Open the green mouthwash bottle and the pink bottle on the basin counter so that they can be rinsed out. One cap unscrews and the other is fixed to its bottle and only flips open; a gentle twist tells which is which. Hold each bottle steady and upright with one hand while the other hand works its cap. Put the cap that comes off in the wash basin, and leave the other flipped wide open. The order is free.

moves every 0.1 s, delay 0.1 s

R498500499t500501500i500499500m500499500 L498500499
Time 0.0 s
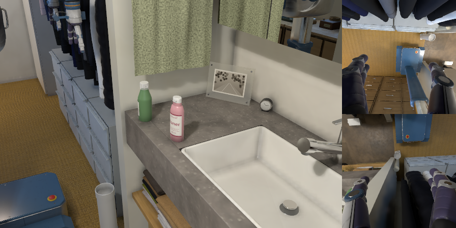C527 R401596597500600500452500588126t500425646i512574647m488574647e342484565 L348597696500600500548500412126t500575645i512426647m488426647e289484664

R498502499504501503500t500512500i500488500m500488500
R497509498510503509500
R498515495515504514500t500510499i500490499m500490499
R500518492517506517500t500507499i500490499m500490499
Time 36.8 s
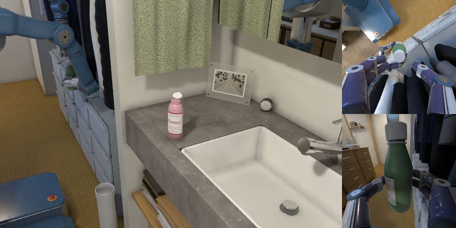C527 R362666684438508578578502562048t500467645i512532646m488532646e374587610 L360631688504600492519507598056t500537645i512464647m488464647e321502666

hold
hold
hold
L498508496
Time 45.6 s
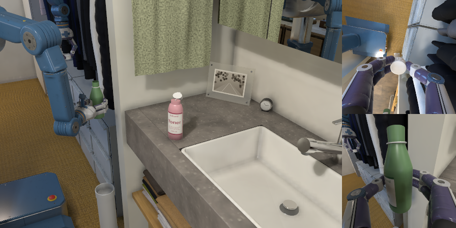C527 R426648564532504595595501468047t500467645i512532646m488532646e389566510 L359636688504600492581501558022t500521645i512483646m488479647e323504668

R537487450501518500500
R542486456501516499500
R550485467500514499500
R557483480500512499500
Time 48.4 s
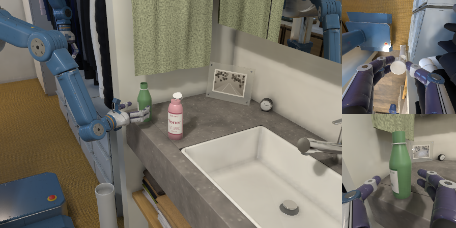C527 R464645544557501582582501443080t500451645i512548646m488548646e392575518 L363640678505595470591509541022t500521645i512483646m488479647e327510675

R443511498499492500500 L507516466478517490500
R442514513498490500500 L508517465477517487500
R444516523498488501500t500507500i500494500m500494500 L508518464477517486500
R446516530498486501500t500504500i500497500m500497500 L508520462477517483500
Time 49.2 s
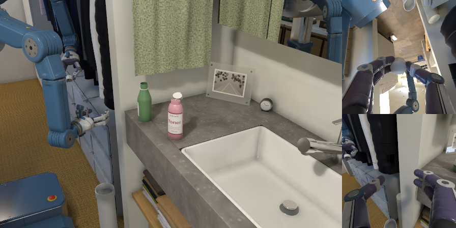C527 R419658562529507596596500471062t500461645i512539646m488540646e392575517 L371656646511553416596473496022t500521645i512483646m488479647e341546682

R450513535497484500500t500516498i500489499m500489499 L506519458478510473500
R449513536496484500500t500504500i500496500m500496500 L504519456479509472500
R449513535496485501500t500496500i500501500m500501500 L503518456480507471500
R451512533496485501500t500492501m500503501 L503517456481506471500
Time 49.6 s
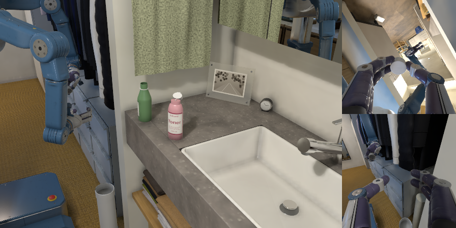C527 R397664577508511599600499492049t500468645i512534646m488534646e395577525 L375663629513522403577436496022t500521645i512483646m488479647e344571677

R452512532495485501500i500502500 L502517454481504470500
R461509526496488500500m500501500 L500515455483502469500
R471506518497491500500 L498513456485500470500
R484503509 L497508462488498474500
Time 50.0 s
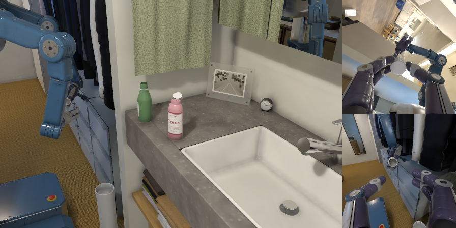C527 R380669588490517598600500510056t500463645i512536646m488536647e398580534 L377671608511490401538409514022t500521645i512483646m488479647e339598667

R493501503499498500500 L496504471491498480500
L496500483495498488500
R499499499
L497496499
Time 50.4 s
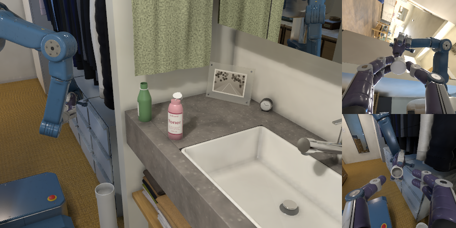C527 R379669589489517598599500511056t500463645i512536646m488536647e398580536 L377672603510482402524405520022t500521645i512483646m488479647e333608661

hold
R499499500
R497501508t500505500i500496500m500496500
R495503518t500503500i500497500m500497500
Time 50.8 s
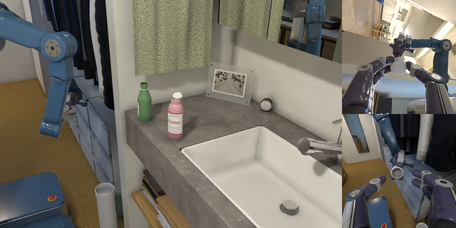C527 R379669590490517598599500511054t500464645i512535646m488536647e398580537 L377672603511482402524405520022t500521645i512483646m488479647e333608661

R494504523t500507499i500495500m500494500
R494503522t500501500i500499500m500499500
R495502512t500499500
R497500503i500501500
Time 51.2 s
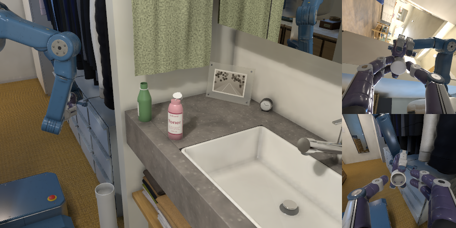C527 R377671599489517598599500511048t500468645i512532646m488532647e399583547 L377672603511482402524405520022t500521645i512483646m488479647e333608661

hold
Rt500505500i500495500m500495500
Rt500505500i500495500
Rm500495500
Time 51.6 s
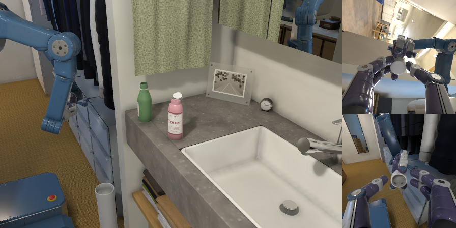C527 R377671599489517598599500511043t500470645i512529646m488529647e399583547 L377672603511482402524405520022t500521645i512483646m488479647e333608661

Rt500505500i500495500m500495500
Rm500495500
Rt500505500i500496500m500495500
Rt500504500i500496500m500495500
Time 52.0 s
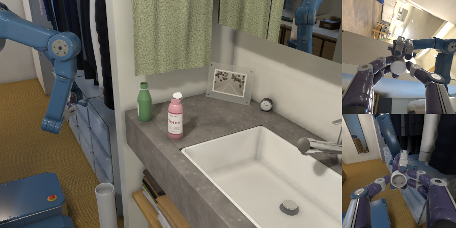C527 R377671599489517598599500511033t500475645i512525646m488524647e399583547 L377672603511482402524405520022t500521645i512483646m488479647e333608661

Rt500502500i500496500m500495500
Rt500499500i500496500m500495500
Ri500496500m500498500
Ri500495500m500500499
Ri500495500
Ri500495500
Ri500494500
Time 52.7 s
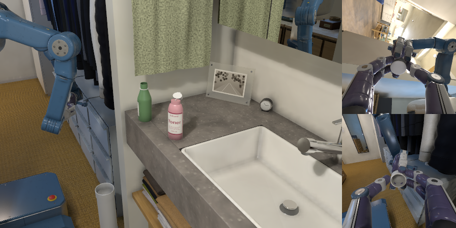C527 R377671599490517598599500511029t500474646i512519648m488521646e399583547 L377672603511482402524405520022t500521645i512483646m488479647e333608661

Ri500493499m500501500 Lt500472487i500519492m500527487
Ri500492499
Rt500507498i500493497m500496499
Rt500519493i500485493m500487496
Rt500529487i500477489m500479492
Rt500529486i500474488m500479491
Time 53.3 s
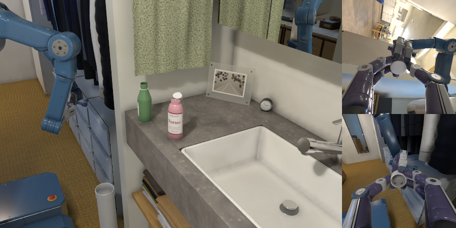C527 R377671599490517598599500511024t500477644i512517647m488519645e399583547 L377672603511482402524405520022t500521645i512483646m488479646e333608661

Rt500528487m500479492 Lt500479491i500515494m500521491
Lt500493498i500505499m500507498
Lt500501500i500499500m500499500
Lt500503500i500497500m500497500
Lt500505500i500495500m500496500
Lt500513500i500484500m500488500
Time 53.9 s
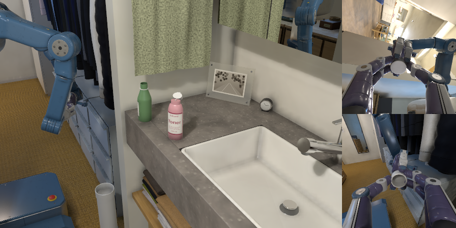C527 R377671599490517598599500511023t500478644i512517647m488519646e399583547 L377672603511482402524405520029t500524645i512480646m488476647e333608661

Rt500525489i500477490m500480492 Lt500513500i500483499m500490499
Rt500519493i500482493m500485495 Lt500508501i500490500m500494500
Lt500501500i500497500
Li500501500
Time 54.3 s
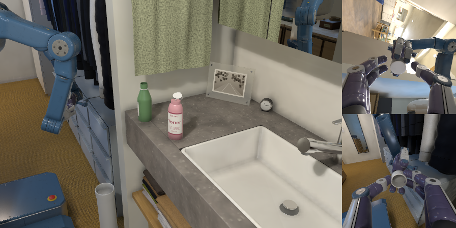C527 R377671599489517598599500511024t500477644i512517647m488519646e399583547 L377672603511482402524405520052t500536646i512466646m488467647e333608661

Li500501500
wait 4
L497495500
hold
hold
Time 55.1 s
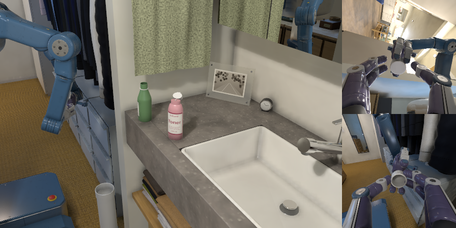C527 R377671599489517598599500511024t500477644i512517647m488519646e399583547 L377672603511482402524405520050t500534645i512467646m488467647e333608662

L496496500
hold
R499499497
R500498488
R503496477
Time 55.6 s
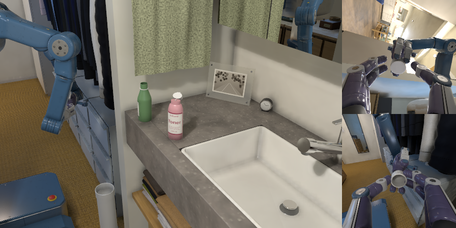C527 R377671598489517598599500511024t500477644i512517647m488519646e399582545 L377672603511482402524405520050t500534645i512467646m488467647e333608662

R513493467500503499500 L496495498
R524490461500507499500
R536488456501511498500
R543487455501514497500t500521492i500481492m500483493
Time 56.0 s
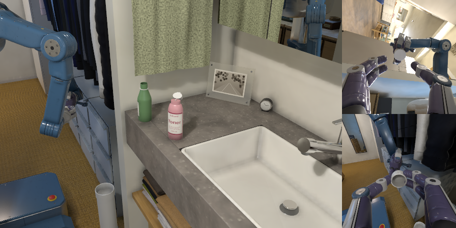C527 R385668584496517598600499504024t500477644i512517647m488519646e396577528 L377672603511482402524405520050t500534645i512467646m488467647e333608662

R547487454500515496500t500523490i500479491m500481492
R548486454500516496500t500526489i500477490m500479491
R548486456500516497500t500523491i500479492m500482493
R548486458500517497500t500526489i500477490m500479492
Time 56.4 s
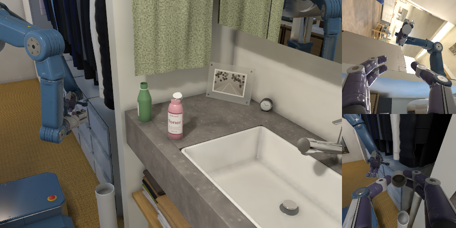C527 R406663566519516597598494482023t500477644i512516647m488519645e390572512 L377672603511482402524405520050t500534645i512467646m488467647e333608662

R549485458499517496500t500528488i500476489m500478491
R549485460499517496500
R550483459499517496500
R548481460499516496500
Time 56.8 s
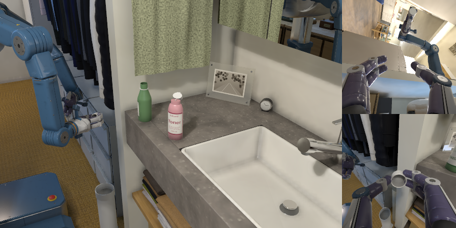C527 R432656546545516588589488457023t500477644i512516647m488519645e385569505 L377672603511482402524405520050t500534645i512467646m488467647e333608662

R548479460499516497500
R548478460499517497500
R547476460499517497500
R547475460499518497500
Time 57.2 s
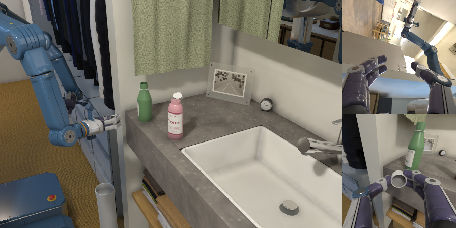C527 R451650531562514577578484440023t500477644i512516647m488519645e383567501 L377672603511482402524405520050t500534645i512467646m488467647e333608662

R544474460499518498500
R544473459499518499500
R545473459498518500500
R546473460497519500500
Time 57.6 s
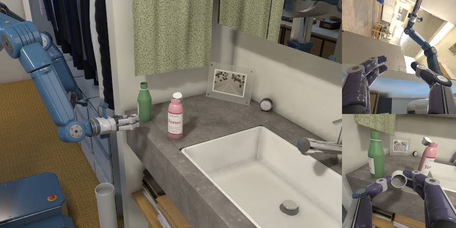C527 R471640514579514560561482423023t500477644i512516647m488519645e382565500 L377672603511482402524405520050t500534645i512467646m488467647e333608662

R546472463497520501500
R547471464497521502500
R548468467496521504500
R548467472496522505500
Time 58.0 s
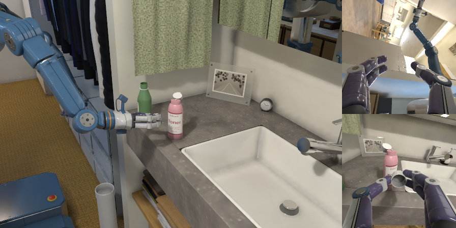C527 R493630497592518535538480410023t500477644i512516647m488519645e384562503 L377672603511482402524405520050t500534645i512467646m488467647e333608662

R549464479497523505500
R547464487498524506500
R539466498499521507500
R528471507500517506500
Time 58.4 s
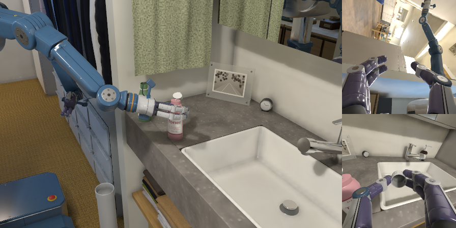C527 R514617488596526505511478403023t500477644i512516647m488519645e391560513 L377672603511482402524405520050t500534645i512467646m488467647e333608662

R514480508500511504500
hold
R493497504t500525490i500478491m500480492
Rt500519493i500483493m500484494
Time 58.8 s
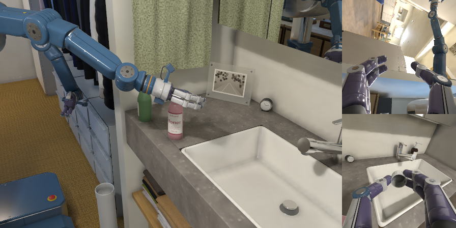C527 R522611490595531493500479402023t500477644i512516647m488519645e394560518 L377672603511482402524405520050t500534645i512467646m488467647e333608662

hold
hold
Rm500485494
R490498503 L496497499
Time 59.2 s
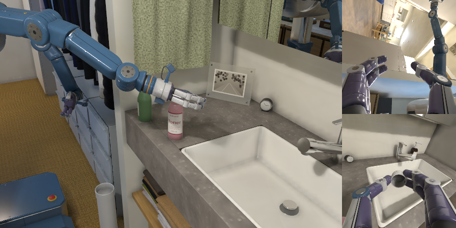C527 R523611490595531493500479402024t500477645i512516647m488519645e394560519 L377672603511482402524405520050t500534645i512467646m488467647e333608662

R490503503e506518512 L496501499e489520499
R490508503e506525512 L496507499e490525499
R490514503e506531512 L496512499e491531499
R491519502e506536513 L497517499e486538497
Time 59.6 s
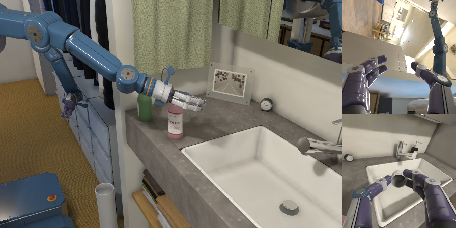C527 R522615490595531493500479402024t500477645i512516647m488519645e394564519 L377676603511482402524405520050t500534645i512467646m488467647e333613661

R491523502e506539514 L497521499e481545496
R490522503e506539513 L496521499e482544496
R490519503e505535512 L495517499e487537497
R490517503e505534511 L495515499e489534498
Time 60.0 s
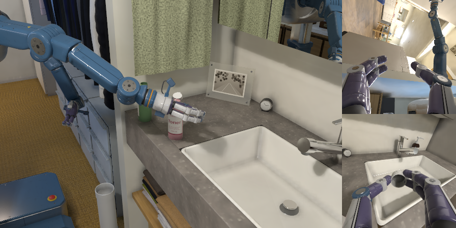C527 R523625490595531493500479402024t500477645i512516647m488519645e394575519 L377686603511482402524405520050t500534645i512467646m488467647e330626661

R491515503e505532511 L495513499e492531499
R491516503e505532511 L495513499e491531499
R490517503e505532511 L496514499e491532498
R490518502e505533510 L495515499e490534498
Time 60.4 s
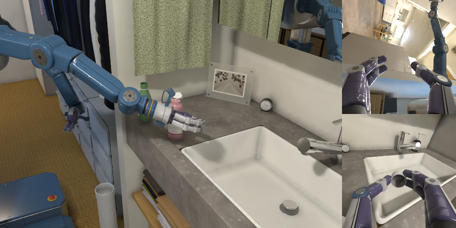C527 R523634490595531493500479402024t500477645i512516647m488519645e395584520 L377695603511482402524405520050t500534645i512467646m488467647e330634661

R490516502e504532510 L495514499e491531499
R491516503e505532511 L495514499e490532499
R491517503e505533511 L496514500e490533498
R491517503e505532510 L496514500e491532499
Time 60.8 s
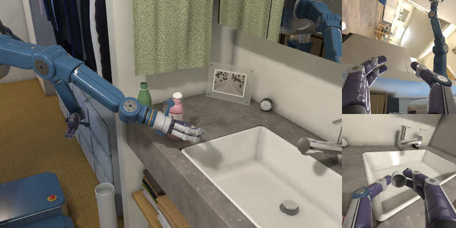C527 R523642490595531493500479402024t500477645i512516647m488519645e395593520 L377703603511482402524405520050t500534645i512467646m488467647e330643661

R490518502e504533510 L496516499e490534498
R490518502e504533510 L496515499e490533498
R491517502e504532510 L495514499e491532498
R491515503e504530510 L495512499e494527500
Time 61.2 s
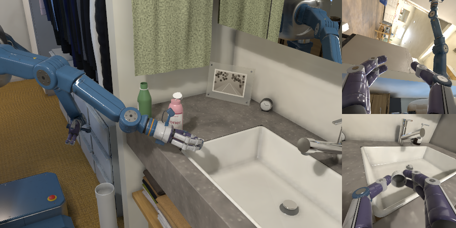C527 R522651490595531493500479402024t500477645i512516647m488519645e395602520 L377712603511482402524405520050t500534645i512467646m488467647e330652661

R491511503e504525508 L496508499e500520501
R491505502 L496503499e498516501
Le494514500
hold
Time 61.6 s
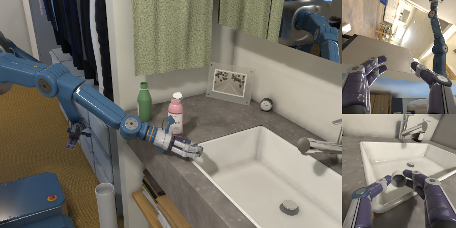C527 R523656490595531493500479402024t500477645i512516647m488519645e394606519 L377717603511482402524405520050t500534645i512467646m488467647e333653662

hold
hold
hold
Rt500511497i500491497m500491497
R491497503t500501500i500499500m500499500
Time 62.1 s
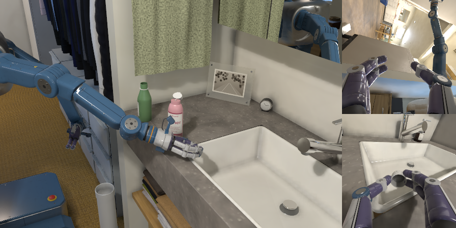C527 R523656490595531493500479402024t500477645i512516647m488519645e394606519 L377717603511482402524405520050t500534645i512467646m488467647e333654662

Rt500498500i500502500m500502500
Rt500497500i500504500m500504500
Rt500492499i500514499m500510500
Rt500490500i500515500m500512501
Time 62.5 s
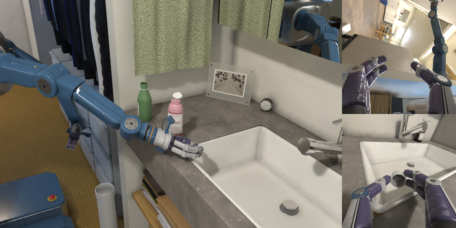C527 R522656490595531493500479402031t500473645i512520647m488522646e394606519 L377717603511482402524405520050t500534645i512467646m488467647e333654662

Rt500495500i500511500m500508501
Ri500504500
Rt500501500
hold
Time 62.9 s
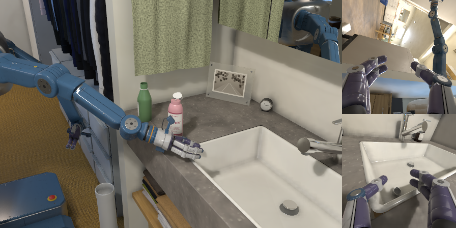C527 R522656490595531493500479402048t500467645i512532647m488531647e394606519 L377717603511482402524405520050t500534645i512467646m488467647e333654662

hold
hold
hold
R490491501502497495500
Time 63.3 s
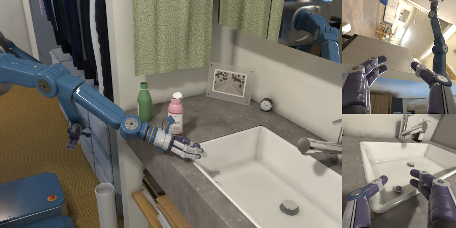C527 R522656490595531493500479402048t500467645i512532647m488531647e394606519 L377717603511482402524405520050t500534645i512467646m488467647e333654662

R489484500504494490500
R485477496504493485500
R481471492504494480500
R478468488503497478500
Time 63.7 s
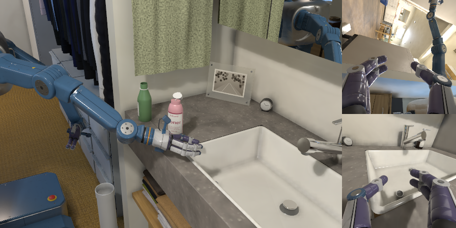C527 R520649489599515502505484401048t500467645i512532647m488531647e392605514 L377717603511482402524405520050t500534645i512467646m488467647e333654662

R477468484501500478500
R476470482500503480500
R475472481500504482500
R477475482499504484500
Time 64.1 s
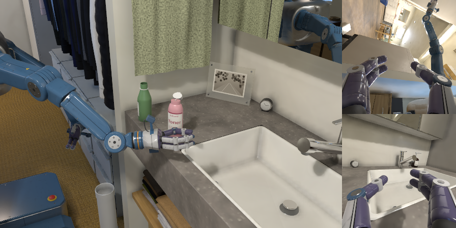C527 R513637482599485502500486401048t500467645i512532647m488531647e388604509 L377717603511482402524405520050t500534645i512467646m488467647e333654662

R479479484499504487500
R486487491499503493500
hold
hold
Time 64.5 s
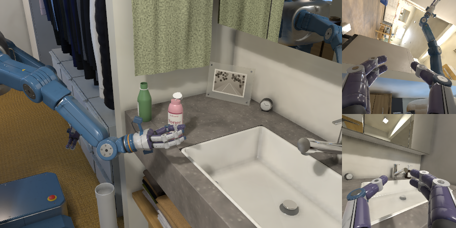C527 R508631477596471498493486401048t500467645i512532647m488531647e387605507 L377717603511482402524405520050t500534645i512467646m488467647e333654662

hold
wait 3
R495496501
hold
hold
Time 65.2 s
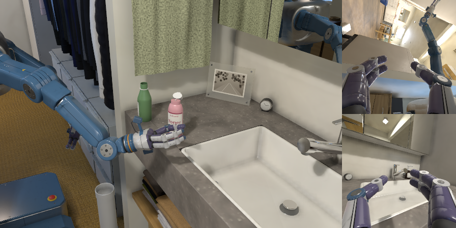C527 R508631477596470498493486401048t500467645i512532647m488531647e387605507 L377717603511482402524405520050t500534645i512467646m488467647e333654662

hold
hold
hold
hold
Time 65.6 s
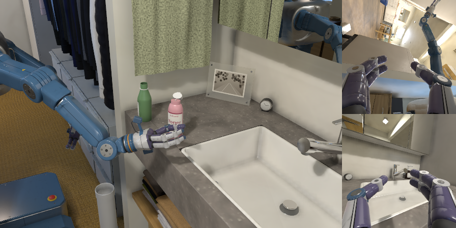C527 R508631477596470498493486401048t500467645i512532647m488531647e387605507 L377717603511482402524405520050t500534645i512467646m488467647e333654662

hold
hold
hold
hold
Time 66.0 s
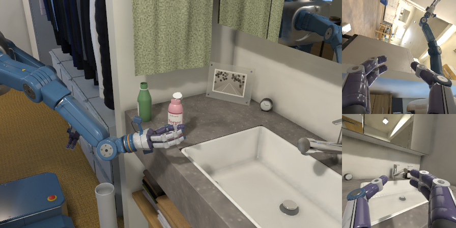C527 R508631477596470498493486401048t500467645i512532647m488531647e387605507 L377717603511482402524405520050t500534645i512467646m488467647e333654662

done
